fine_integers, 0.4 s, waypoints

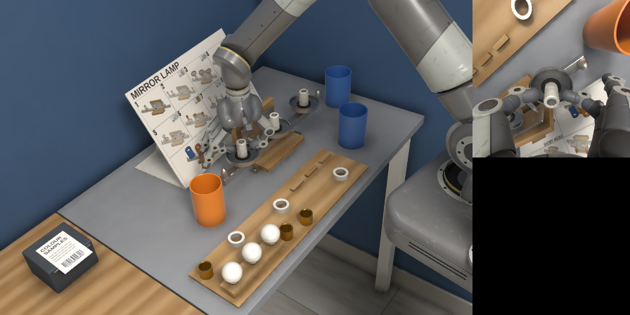R 621 115 107, 6 -1 -100, 51 86 2, 37, tips 0 -32 158, 30 101 173, 0 29 160, -30 100 174. Base. Camera -240 796 948, 62 -48 -62, -66 -74 -9
62054,11457,10657,8234,29705,14,3717,0,-3160,15834,3034,10125,17322,0,2886,16036,-3034,9969,17358,0,0,0

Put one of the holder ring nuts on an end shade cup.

59810,13448,14657,8024,29633,-39,5189,0,-3902,16134,3034,12198,15953,0,3620,16332,-3034,12125,15949,-9,0,-1
